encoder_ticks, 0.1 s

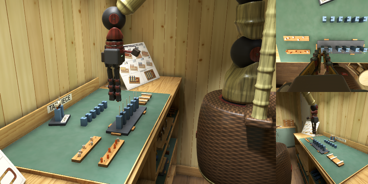R joints -32 5 30 99 0 46 19, 467 270 163, 0 0 -100, 21 -98 0, 6. Torso joints 267. Camera 16 1031 444, 41 -87 -29, -90 -43 0
1689,2106,2388,3176,2052,2567,2267,6,267

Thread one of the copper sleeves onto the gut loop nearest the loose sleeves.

1690,2107,2390,3177,2050,2561,2294,0,267
